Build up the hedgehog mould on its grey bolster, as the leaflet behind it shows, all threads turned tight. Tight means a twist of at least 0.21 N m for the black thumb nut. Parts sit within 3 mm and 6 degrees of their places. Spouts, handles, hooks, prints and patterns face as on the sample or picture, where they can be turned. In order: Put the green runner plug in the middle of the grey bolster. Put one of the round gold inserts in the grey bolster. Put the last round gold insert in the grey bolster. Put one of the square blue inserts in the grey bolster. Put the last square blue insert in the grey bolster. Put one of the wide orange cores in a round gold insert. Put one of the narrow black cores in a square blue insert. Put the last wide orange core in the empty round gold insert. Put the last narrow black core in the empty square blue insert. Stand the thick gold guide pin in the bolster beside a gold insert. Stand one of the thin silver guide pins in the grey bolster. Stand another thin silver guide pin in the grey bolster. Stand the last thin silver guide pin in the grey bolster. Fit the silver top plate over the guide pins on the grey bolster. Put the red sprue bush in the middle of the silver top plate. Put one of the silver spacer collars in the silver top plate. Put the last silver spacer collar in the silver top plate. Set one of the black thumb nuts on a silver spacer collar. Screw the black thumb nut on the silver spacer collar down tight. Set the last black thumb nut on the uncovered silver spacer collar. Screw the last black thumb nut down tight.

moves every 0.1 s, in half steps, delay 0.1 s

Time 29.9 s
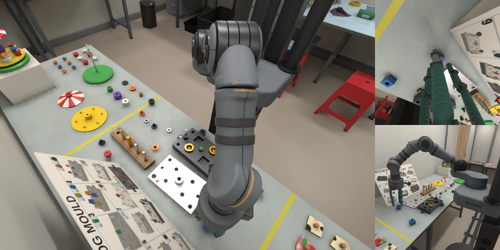C551 R523651282500600501432501427053e522543330

R500516500497496500500
R502530501497492500476
R500524503
R500510500
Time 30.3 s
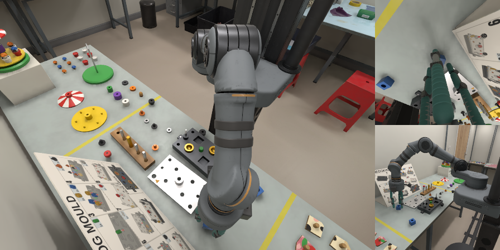C551 R524655282500600500435500424049e522545329

hold
hold
hold
R499482504500502500500
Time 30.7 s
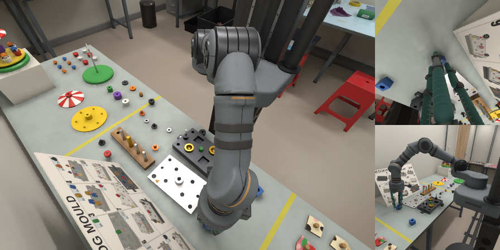C551 R524655282500600500435500424039e522545329

R500464513500508500500
R498458536500516500500
R499462562500522500500e491458556
R498472585500526500500
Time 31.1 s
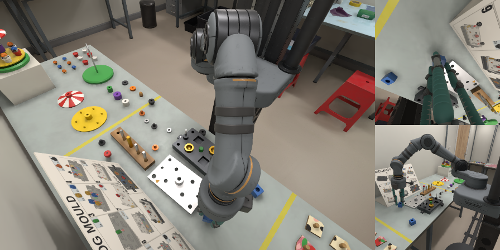C551 R523648289499600499427499432038e521537337

R497480598501528498500
R498486601504530498500
R499488599504530498500
R498488601503530500500
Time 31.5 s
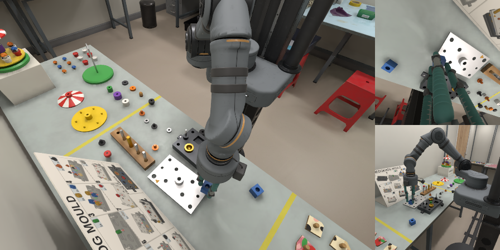C551 R523644311500600499414499449038e519528352

R498488601503530500500
R497492590503526500500
R499502575503522500500
R499516547503516500500
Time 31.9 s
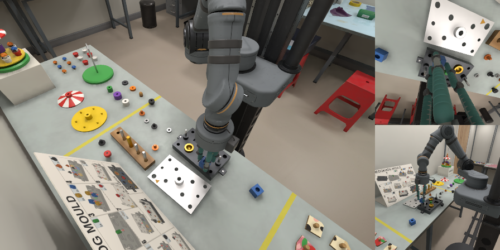C551 R522643330499600499405499468038e519521365

R500524518503510500500
R502516504
R500504500
hold
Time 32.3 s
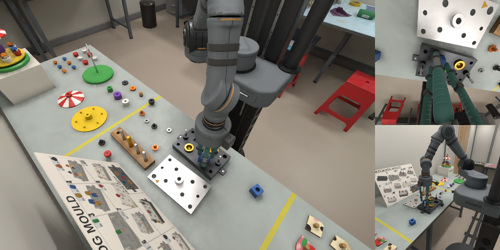C551 R522646333499600501404500472038e519523364

hold
hold
R500502500
R500506500498500499500
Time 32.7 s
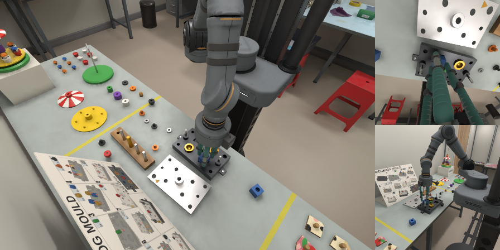C551 R522647333499600501404500472038e519523364

R500508500
R499508502
R500506500
R500506500
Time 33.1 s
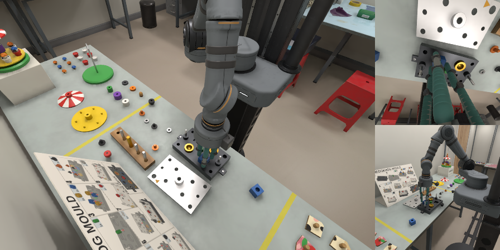C551 R522649333500600500404500472038e519524363

R500508500
R500508500
R500508500
R500508500
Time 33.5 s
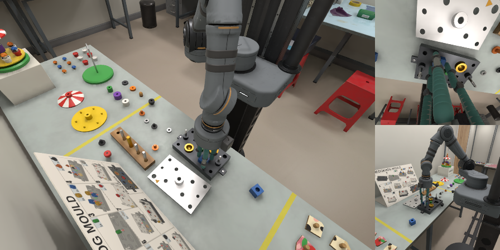C551 R522651333500600500404500472038e519525362

R500508500
R500508500
hold
hold
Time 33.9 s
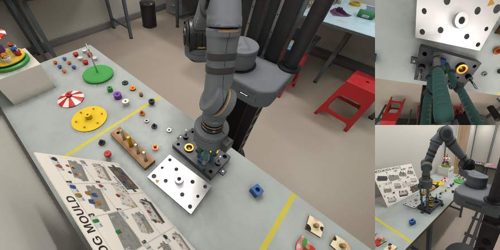C551 R522652333500600500404500472038e519526361

R500502500500500500510
R500498500501500498508
hold
hold
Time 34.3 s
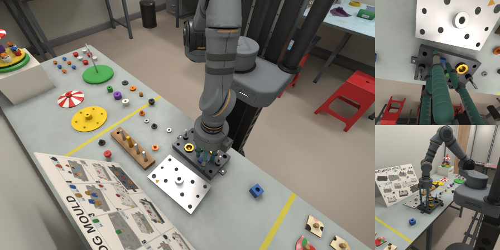C551 R522651333501600500404501472046e519526362

hold
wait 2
R500480500
R500456500
R502432501
